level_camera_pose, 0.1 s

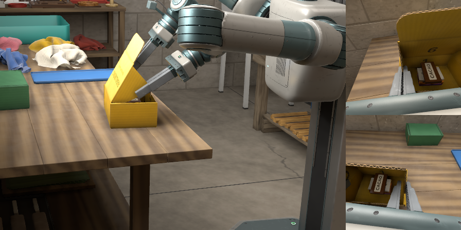R -116 421 1781, -62 77 -11, -15 3 99, 14. L -79 447 1597, -81 55 -20, -26 -3 96, 2. Base. Camera 549, 1 30 95, 100 -3 0
R471605695438577489485503599014 L480612649419555480474497596002 B500500500

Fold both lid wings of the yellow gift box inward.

R471604695438578489485503599014 L480612649419555479474497596000
